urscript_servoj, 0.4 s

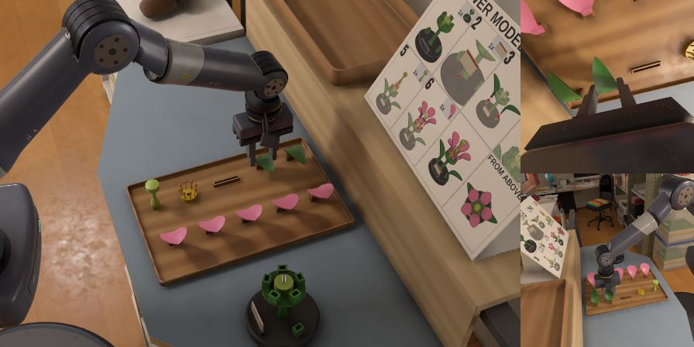R joints -20 64 55 3 61 95, 619 215 55, -1 5 -100, -97 -22 0, 36. Torso joints 523. Base. Camera 459 -800 1098, 10 68 -73, 99 -15 0
servoj([-0.3472, 1.1152, 0.9523, 0.0605, 1.0639, 1.6640])
rq_move(171)
set_torso([0.523])
set_base([0.000, 0.000, 0.0000])

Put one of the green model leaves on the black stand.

servoj([-0.3428, 1.0944, 0.9574, 0.0672, 1.0774, 1.6575])
rq_move(194)
